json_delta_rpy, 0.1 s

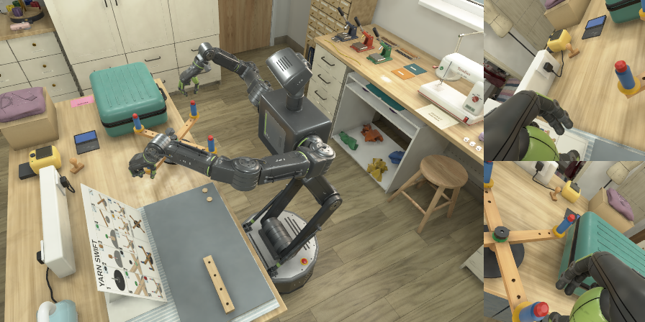R 290 -503 220, -1 0 -100, 98 -17 -1, 30, tips 15 24 125, 24 69 126, 6 70 126, -10 40 66, -21 39 59. L 621 -58 221, 0 0 -100, -72 69 0, 28, tips 15 -25 124, 24 -68 125, 6 -68 126, -10 -40 66, -21 -39 60. Base. Camera 649 835 1150, -30 -62 -72, -90 43 0

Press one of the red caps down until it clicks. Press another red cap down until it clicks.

{"right": {"position": {"x": 5.5, "y": 9.4, "z": -0.2}, "rotation": {"roll": 0.0, "pitch": 0.0, "yaw": 0.6}, "grip": 0.31}, "left": {"grip": 0.30}, "base": {"forward": -0.3, "left": -6.8, "turn_left": -0.6}}
